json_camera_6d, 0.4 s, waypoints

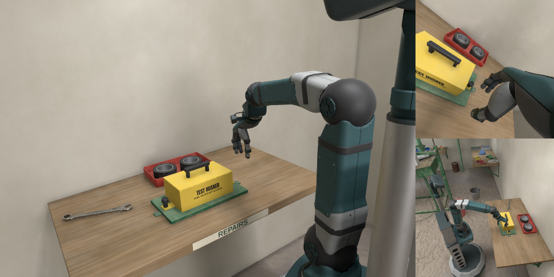R 123 48 1069, 11 96 25, -33 -20 92, 52, tips 15 13 124, 24 81 126, 6 80 125. Base. Camera 1434, -7 -94 -34
{"arm": {"position": [0.123, 0.048, 1.069], "rotation": [-0.939, 0.178, -0.293, -0.326, -0.200, 0.924], "gripper": 0.052, "thumb": [0.015, 0.013, 0.124], "index": [0.024, 0.081, 0.126], "middle": [0.006, 0.080, 0.125]}, "base": [0.000, 0.000, 0.000]}

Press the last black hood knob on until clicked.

{"done": true}
